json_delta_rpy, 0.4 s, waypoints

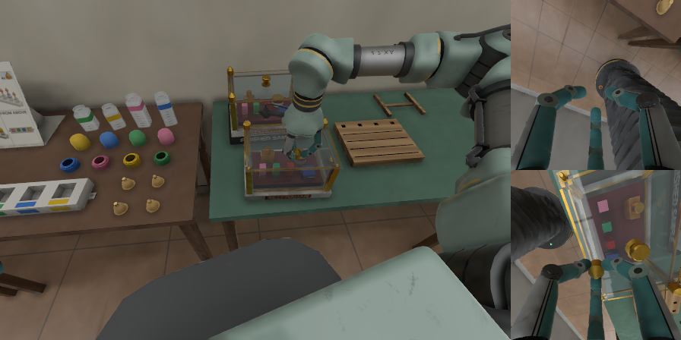R 434 -267 202, 0 0 -100, 47 -88 0, 19, tips 0 -16 146, 15 9 146, -16 9 146. L 299 344 273, 0 0 -100, 67 -74 0, 34, tips 0 25 146, 21 -13 147, -22 -13 147. Base. Camera 93 -26 636, 58 -21 -79, -34 -94 0

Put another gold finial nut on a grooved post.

{"right": {"position": {"x": 21.5, "y": 104.5, "z": 2.7}, "rotation": {"roll": 0.1, "pitch": 0.0, "yaw": 48.5}, "grip": 0.03, "thumb": {"thumb_x": 0.0, "thumb_y": 11.4, "thumb_z": -5.2}, "index": {"index_x": -13.3, "index_y": -8.1, "index_z": -7.5}, "middle": {"middle_x": 13.0, "middle_y": -7.5, "middle_z": -7.1}}, "left": {"position": {"x": -0.2, "y": 0.2, "z": -0.3}, "thumb": {"thumb_x": 0.0, "thumb_y": 0.1, "thumb_z": 0.0}, "index": {"index_x": -0.1, "index_y": 0.0, "index_z": 0.0}, "middle": {"middle_x": 0.1, "middle_y": 0.0, "middle_z": 0.0}}, "base": {"forward": 0.0, "left": -0.4, "turn_left": 0.0}}
